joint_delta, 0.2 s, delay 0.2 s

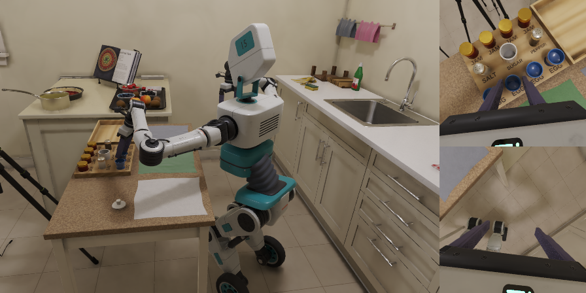R joints 99 56 -67 116 -70 115 -114, 362 -250 140, 0 0 -100, 0 -100 0, 128. L joints 78 82 -63 113 -104 92 55, 454 454 65, 34 16 -93, 44 -90 0, 53. Torso joints 205. Base. Camera -699 1171 744, 56 -71 -44, -77 -63 4

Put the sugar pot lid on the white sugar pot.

R500500500500500500501500 L532513534493533560488503
